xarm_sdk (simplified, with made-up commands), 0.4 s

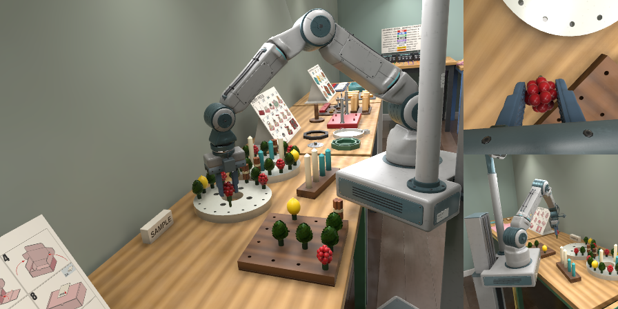R 287 532 145, 8 -3 -100, -20 -98 1, 34. Base. Camera -548 968 559, 83 -46 -31, -52 -85 -12
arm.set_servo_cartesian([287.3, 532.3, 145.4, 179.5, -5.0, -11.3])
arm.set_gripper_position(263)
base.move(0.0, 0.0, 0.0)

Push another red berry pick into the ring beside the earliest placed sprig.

arm.set_servo_cartesian([393.9, 539.8, 134.9, 179.7, -5.2, -13.6])
arm.set_gripper_position(191)
base.move(-0.1, 0.0, 0.0)
